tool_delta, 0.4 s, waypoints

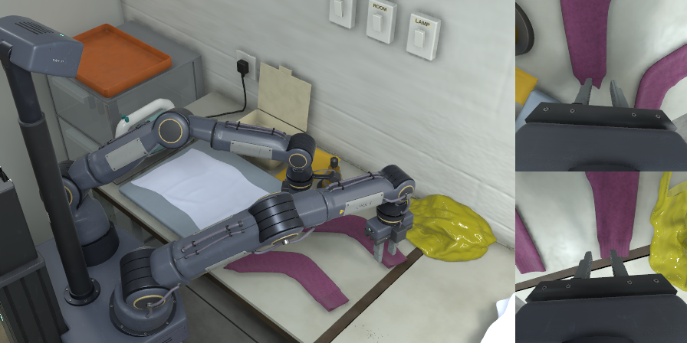R 280 1205 1134, -1 100 0, 85 1 52, 34. L 75 1205 1263, -1 100 1, -16 1 -99, 34. Base. Camera 2008, -2 64 77, 100 3 0

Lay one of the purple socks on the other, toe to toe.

R497503505499500498500 L506503505500501501497 B500500500
